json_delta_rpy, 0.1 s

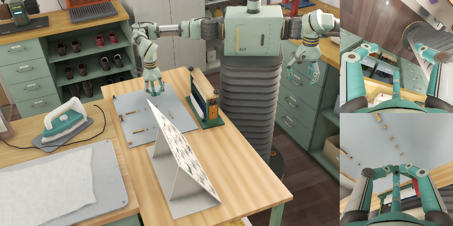R 338 -470 1008, 0 0 -100, -82 57 0, 14, tips 0 -14 146, 13 7 146, -13 8 146. L 399 211 1155, 0 0 -100, 0 -100 0, 89, tips 0 53 147, 45 -26 147, -45 -26 147. Base. Camera 1642 -54 1875, -78 -21 -59, -19 98 -9

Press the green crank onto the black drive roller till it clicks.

{"right": {"position": {"x": 1.7, "y": 12.9, "z": 2.3}, "rotation": {"roll": -0.1, "pitch": 0.0, "yaw": 4.0}, "grip": 0.00}, "left": {"grip": 0.62}}
